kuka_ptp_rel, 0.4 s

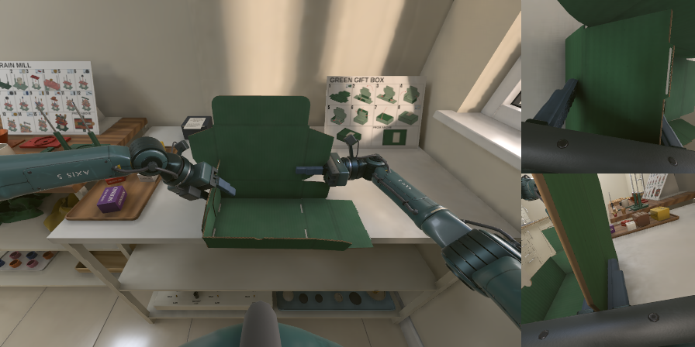R joints 53 29 -47 52 -39 78 -90, 576 -114 121, 1 100 -3, 100 -1 -6, 2. L joints 90 50 -100 107 -93 44 51, 503 112 92, 32 -50 -81, -19 -87 46, 71. Torso joints 339. Base. Head 0 39. Camera 113 0 478, 78 0 -63, 0 -100 0

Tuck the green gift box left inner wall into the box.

R: PTP_REL {A1 0.08, A2 -0.14, A3 -0.02, A4 -0.36, A5 0.00, A6 0.16, A7 -0.11}
R: GRIP(0.0)
L: PTP_REL {A1 2.55, A2 -6.74, A3 -5.02, A4 1.10, A5 -13.77, A6 9.74, A7 16.56}
L: GRIP(59.4)
